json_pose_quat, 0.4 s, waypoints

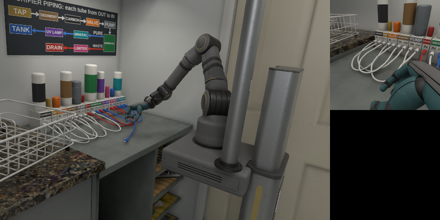R 449 22 83, -17 69 -71, 97 23 0, 11, tips 13 22 104, 13 56 105, 5 36 62. Base. Camera -251 924 447, 48 -84 -26, -85 -52 9
{"arm": {"position": [0.449, 0.022, 0.083], "rotation": [0.301, -0.572, -0.725, -0.236], "gripper": 0.011, "thumb": [0.013, 0.022, 0.104], "index": [0.013, 0.056, 0.105], "middle": [0.005, 0.036, 0.062]}, "base": [0.000, 0.000, 0.000]}

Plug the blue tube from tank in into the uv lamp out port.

{"arm": {"position": [0.427, 0.068, 0.009], "rotation": [0.316, -0.523, -0.762, -0.216], "index": [0.012, 0.056, 0.105], "middle": [0.005, 0.036, 0.063]}, "base": [0.000, 0.000, 0.001]}
